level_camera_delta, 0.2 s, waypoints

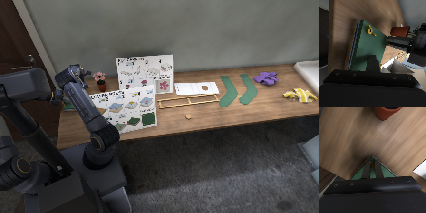R -462 1113 936, 0 100 0, 81 0 -59, 12. L -530 1115 858, 70 65 30, 60 -76 26, 0. Base. Camera 1172, 7 79 60, 100 -9 0

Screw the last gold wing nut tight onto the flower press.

R499500500500556500488 L500504500500500501500 B500500500
